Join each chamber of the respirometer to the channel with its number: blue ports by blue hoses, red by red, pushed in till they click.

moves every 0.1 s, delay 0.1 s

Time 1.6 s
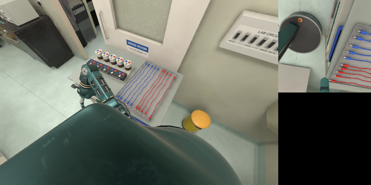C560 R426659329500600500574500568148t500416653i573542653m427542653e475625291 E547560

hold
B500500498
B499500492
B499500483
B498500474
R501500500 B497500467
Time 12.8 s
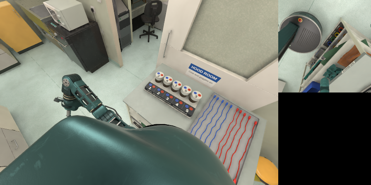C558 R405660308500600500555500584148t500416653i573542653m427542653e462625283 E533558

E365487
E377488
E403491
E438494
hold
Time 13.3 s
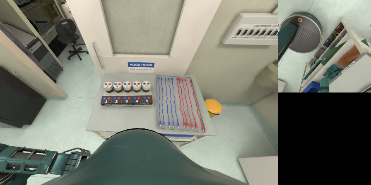C555 R379661234500600500493500600148t500416653i573542653m427542653e440626248 E496555

hold
hold
hold
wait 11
R502500505497502503500t500502500i499499500m501499500
R504499513494505506500t500507500i494497500m506497500
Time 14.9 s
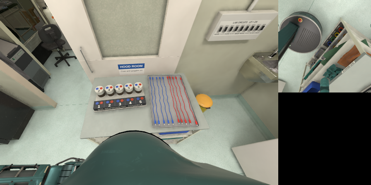C554 R379661225500600500486500599148t500416653i573542653m427542653e439626244 E492554

R510499525491506509500t500512500i490494500m510494500
R515498535489506511500t500511500i490494500m510494500
R518498542488505513500t500508500i491495500m509495500
R518498545488504514500t500505500i491495500m509495500
R519499546489503515500t500505500i491495500m509495500
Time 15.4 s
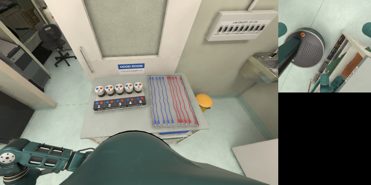C554 R384660239481597484494515599125t500429653i561535653m439535653e452636254 E492554

R518499546491503515500t500505500i491495500m509495500
R518499545493504516500t500507500i491495500m509495500
R518499544494504517500t500508500i490494500m510494500
R518499542496505517500t500508500i490494500m510494500
R517499540498505517500t500508500i490494499m510494499
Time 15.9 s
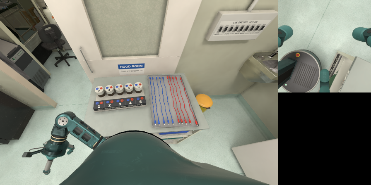C554 R395659266449581470494531595094t500440653i546527653m454527653e474644265 E492554

R516499539500506518500t500508499i490494493m510494493
R515499537501506517500t500508500i489494489m511494489
R515500536503506517500t500509500i490494486m510494486
R515500534505506517500t500512494i490494490m510494490
R515500531507505517500t500512490i491495494m509495494
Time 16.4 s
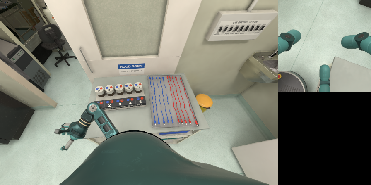C554 R403657287422559478494527596060t500453653i529517640m471517640e485647265 E492554

R516500529509504516500t500511487i491495498m509495498
R516500526510504515500t500512489i495497499m505497499
R516500524511505514500t500510493i495497499m505497499
R517501520512505513500t500508497i497498500m503498500
R517501518514505513500t500505499
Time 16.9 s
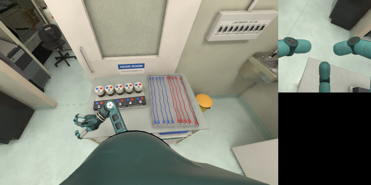C554 R410657301408539492496511599034t500471637i520512637m480512637e490648264 E492554

R517501515515504512500t500504500
R517501513515503511500t500505500
R515501511515502511500t500505498i496498497m504498497
R514501510516502511500t500502500i500500499m500500499
R513501509516502510500t500502499i496498498m504498498
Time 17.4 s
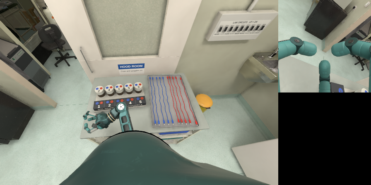C554 R420656310401515507504481598022t500479636i516509635m484509635e495649259 E492554

R512501508516502509500t500500501i502501501m498501501
R511501507517501508500
R512501507518500507500
R512501507518500506500
R513500507518500505500
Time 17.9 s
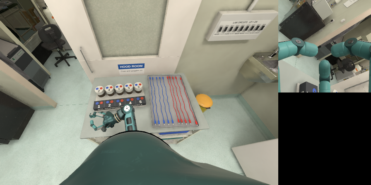C554 R426657313401497510510455589024t500480636i517510636m483510636e496649258 E492554

R513500508518500505500
R514500508518499505500
R515501509519499504500
R516501509519500503500
R518500510519499503500
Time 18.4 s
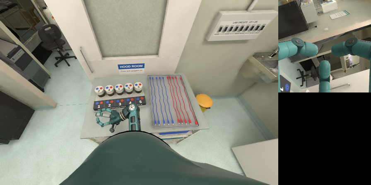C554 R434657318401485506515428568024t500480636i518510636m482510636e498649260 E492554

R520500511519499502500
R522500513518500501500
R523499514518501500500
R526499514519502499500
R528500515519504498500
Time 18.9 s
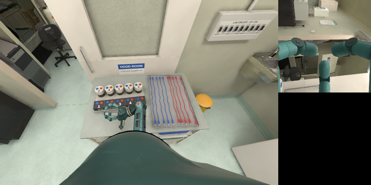C554 R446656324402482499517408536024t500480636i518510636m482510636e501648266 E492554

R532499517518504497500
R535499519517504495500
R537499520516504492500
R538499521516504490500
R539499520515504489500
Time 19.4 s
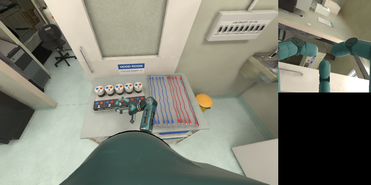C554 R463656333401490501510401506024t500480636i518510636m482510636e505646270 E492554

R540499518515503489500
R542498515514503488500
R543498512513503487500
R544499508512503486500
R545499504512503485500
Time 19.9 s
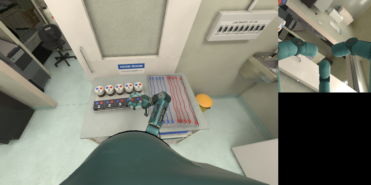C554 R485656342401511507488403479024t500480636i518510636m482510636e513643276 E492554

R546498501511502484500
R546498499509502484500
R547498498508501483500
R547499497506501482500
R547498497505501482500
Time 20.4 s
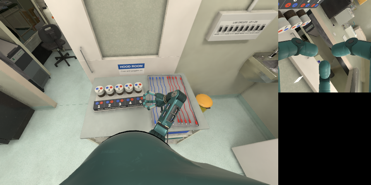C554 R514657343410541516457419462024t500480636i518510636m482510636e522641277 E492554

R546498497504500482500
R546498498503500481500
R546499498502500481500
R547499497501500481500
R547499497501500481500
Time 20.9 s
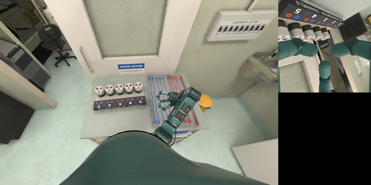C554 R540657341429568519432441458024t500480636i518510636m482510636e530637279 E492554

R547499497501499481500
R548499497500499481500
R549499497499499480500
R549499498499498480500
R549499498498498481500
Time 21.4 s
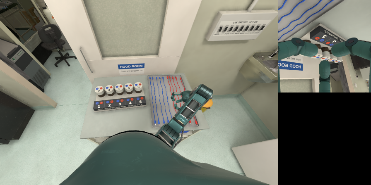C554 R564657340454587518417465456024t500480636i518510636m482510636e535633281 E492554

R549499498498498481500
R548500497498498481500
R547500497498498481500
R539499498498499485500
R528499499498499489500
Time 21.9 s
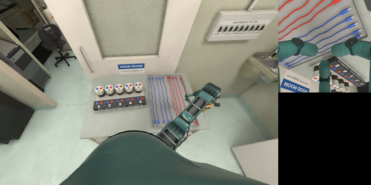C554 R592657338486598513412494453024t500480636i518510636m482510636e541629283 E492554

R514500500499499493500
hold
R499500500
R499500500
hold
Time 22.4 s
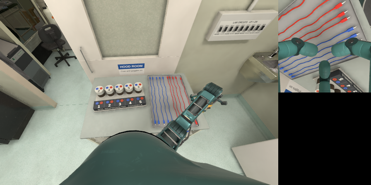C554 R600656338497599511412502452024t500480636i518510636m482510636e542628283 E492554

hold
R500502500
R500506500e500506500
R499512500e500513500
R499518500e500519500
R500523500e500521499
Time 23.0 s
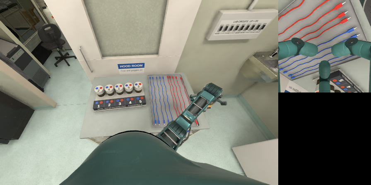C554 R600657338497599511412502453024t500480636i518510636m482510636e542628283 E492554

R500526500e499522499
R500523500e500521499
R500520500e500520500
R500520500e500520500
R500521500e500520500
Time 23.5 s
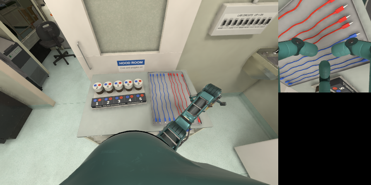C554 R600658338497599511412502452024t500480636i518510636m482510636e541630283 E492554

R500519500e500520500
R500519500e500520500
R500519500e500520500
R499520500e500520500
R499520500e500520500
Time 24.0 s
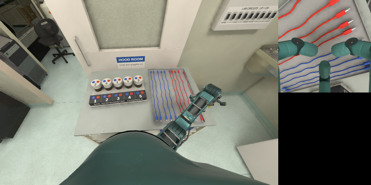C554 R600658338497599511412502453024t500480636i518510636m482510636e541629283 E492554

R500520500e500520500
R500519500e501520500
R500518500e501520500
R500516500e501519501
R500511500e502515501
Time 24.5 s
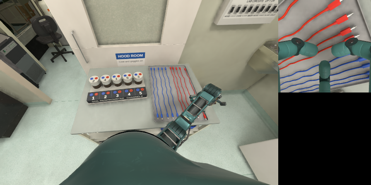C554 R600658338497599511412502453024t500480636i518510636m482510636e541629283 E492554

hold
hold
hold
hold
hold
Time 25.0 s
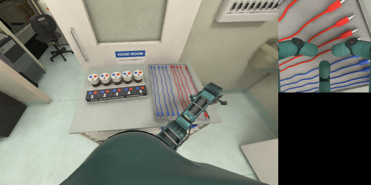C554 R600656338497599511412502452024t500480636i518510636m482510636e542628283 E492554

R502510505504500500500
R504520510509500499500
R506528513512501498500
R507532515514501497500
R505530512511500497500
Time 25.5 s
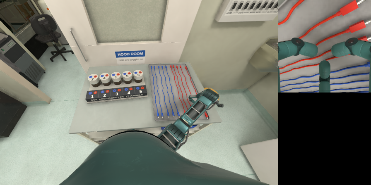C554 R602666343498597525412510454024t500480636i518510636m482510636e540631280 E492554

R502524507506500498500
R501519504
R499516501
R496510501501500500500
R492504502
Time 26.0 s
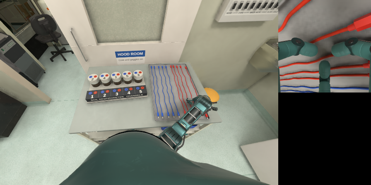C554 R603677346501595532412516455024t500480636i518510636m482510636e537634277 E492554

R489501503i500500501
R489500503
R495492502499500500500
R501484500497500500500
R506485497492500500500
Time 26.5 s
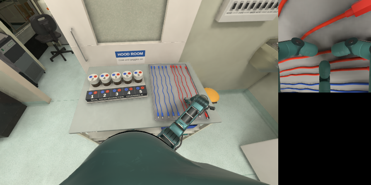C554 R599675347501595532412516455025t500479636i518510637m482510636e535635277 E492554

R507493494486499500500
R508496494483499500500
R508497494483499500500
R507497493483499500500
R507497493483499500500
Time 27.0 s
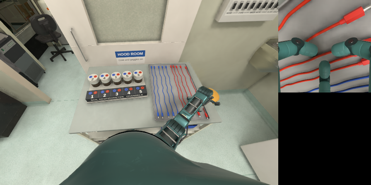C554 R603671343500600506413503451025t500479636i518510637m482510636e540628285 E492554

R507497493483499500500
R507498493483498500500
R507498494483498500500
R507498494484499499500
R506498495487499499500
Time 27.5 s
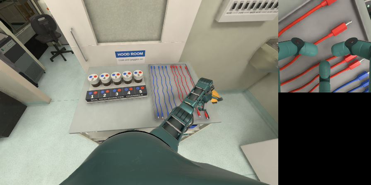C554 R607670338500596471414485451025t500479636i518510637m482510636e547612297 E492554

R504499496491499500500
R502499498495500500500
hold
hold
hold
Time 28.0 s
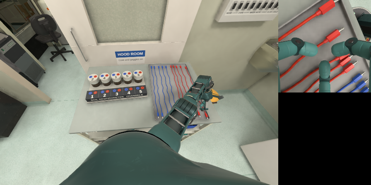C554 R609669336500593463414481452025t500479636i518510637m482510636e549606301 E492554

R500506495
R501512490
R501515490
R500515493
R500514496
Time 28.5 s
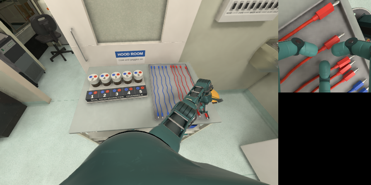C554 R609674333500593463414481452025t500479636i518510637m482510636e549609299 E492554

R500512498
R500507500
R499505500
R499504500500500500500
hold
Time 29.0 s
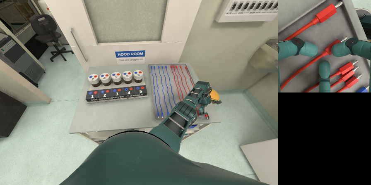C554 R610678333501593463414482452025t500479636i518510635m482510636e549609299 E492554

hold
R498504500
Rt500503500i498499502m502499501
R498506500t500505500i497498501m504498500
R499507500m504498500
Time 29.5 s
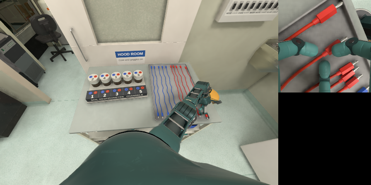C554 R610678333501593463414482452023t500481636i518510635m483510636e549609299 E492554

R498509500t500504500i497498501m504497500
R498510501t500504500m504498500
R498509501t500504500m504498500
R498510500t500504500m504498500
Rt500504500m504498500
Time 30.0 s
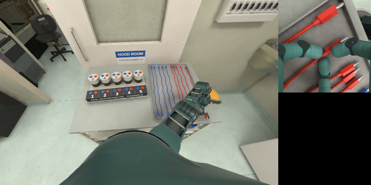C554 R610678333502593463414482452013t500488636i517510634m489506636e550608300 E492554

Rt500504500m504498500
Rt500499500m499500500
hold
Rt500502498i499499501m503498498
Rt500505498i497498500m505497497
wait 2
R498505500t500503498
R498501500
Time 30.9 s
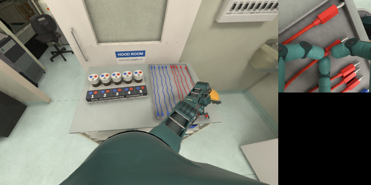C554 R610678333502593463414482452010t500490636i516510633m491505636e550608300 E492554

R498495500
R498489500
R499484500m505497497
R499482499t500504498
R500480499
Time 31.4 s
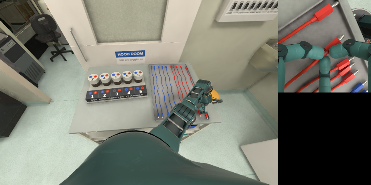C554 R609673333501593463414482452008t500490636i515508634m491505636e548611298 E492554

R500482500i499500500
R500489500
hold
Rm506497497
hold
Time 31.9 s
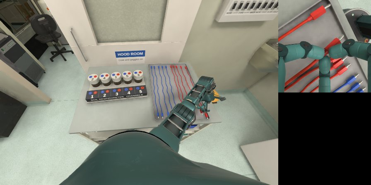C554 R609667332501593463414481452008t500490637i514508634m491505637e548612297 E492554

hold
Rt500505497i499499500m506497496
hold
R500492502501501499500
R500479504502502497500
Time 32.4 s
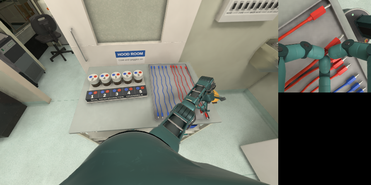C554 R609667332501593463414481452007t500490637i513508634m492505637e548611297 E492554

R499465507503504494500
R498454510504505492500
R497448512506505491500
R498447511506506491500
R498447511506506491500
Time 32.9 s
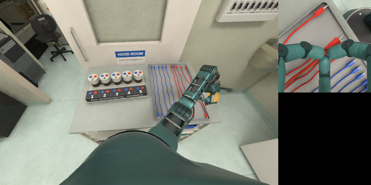C554 R609645337511595470409497458006t500490637i513507634m492505637e546611299 E492554

R497446512507505491500
R496447511507505491500
R495447512507505490500
R492447512508505490500
R489448512508505490500
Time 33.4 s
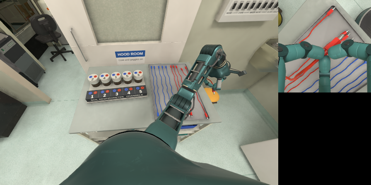C554 R606613345527595483407521470006t500490637i513507634m492505637e544603307 E492554

R487449512508505490500
R485449513508504490500
R483450512508504491500
R481450510508504490500
R477452507509505490500
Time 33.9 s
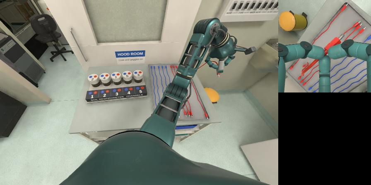C554 R599585352544590495411542482006t500490637i513507634m492505637e538593316 E492554

R471455503510505490500
R463463495509506490500
R456473486509507490500
R453483479508507491500
R452491475507506493500
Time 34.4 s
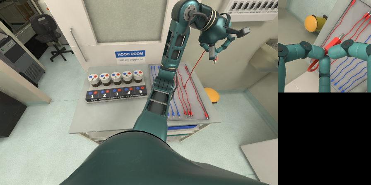C554 R578567348560580504420560501006t500490637i513507634m492505637e523593322 E492554

R452495473507506494500
R453496473507506494500
R452496472507505494500
R452497472507505495500
R452499473507505495500
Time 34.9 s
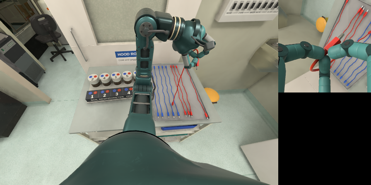C554 R553564333569572510428567518006t500490637i513507634m492505637e500600323 E492554

R451500473506504495500
R451500473506503495500
R452501474506502496500
R452502474505501496500
R451502474505501496500
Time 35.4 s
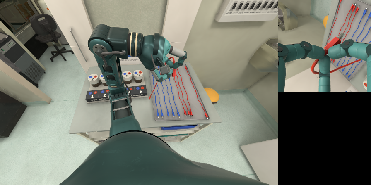C554 R527564319575564516435570529006t500490637i513507634m492505637e471606315 E492554

R451502474505501496500
R451503474505501496500
R451506475505500496500
R451510477505499496500
R452515479505499496500
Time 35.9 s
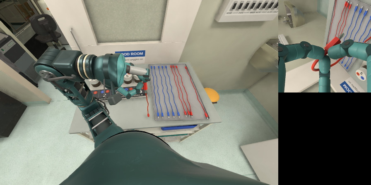C554 R500567306580556523440571537006t500490637i513507634m492505637e448613295 E492554

R453520481506498495500
R454526485506498495500
R456531488506498496500
R472536501505496498500
R493540518504494501500
